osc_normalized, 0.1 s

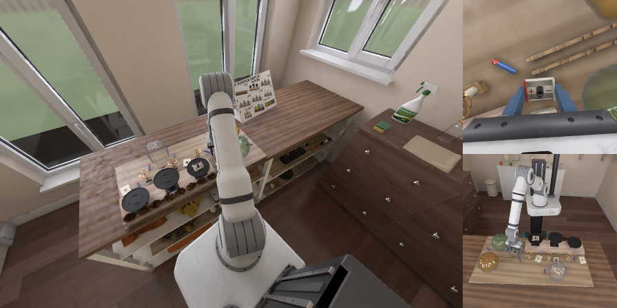R 551 -257 42, 0 -1 -100, -42 -91 0, 53. Base. Head -40 49. Camera -16 99 791, 50 -42 -76, -64 -77 0

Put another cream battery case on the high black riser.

[-0.009, 0.063, 0.087, -0.001, -0.002, 0.158, 0.24, 0.000, 0.000, 0.000, 0.000, 0.000]
